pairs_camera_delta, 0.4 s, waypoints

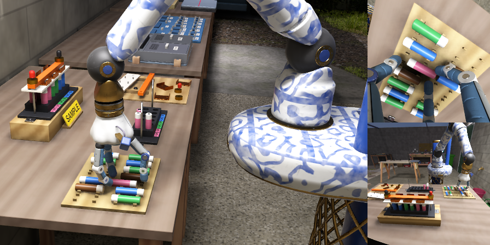R -150 116 1049, 2 92 39, -100 -1 8, 54, tips 0 -62 147, 19 11 147, -18 10 147. Base. Camera 557, 5 -92 -39

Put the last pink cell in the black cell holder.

position x=+1 y=+6 z=+3 rotation rx=-0.9 ry=+6.0 rz=-13.1 grip=-1 thumb thumb_x=+0 thumb_y=+0 thumb_z=+0 index index_x=+0 index_y=+0 index_z=+0 middle middle_x=+0 middle_y=+0 middle_z=+0 | base forward=+0 left=+0 turn_left=+0.0
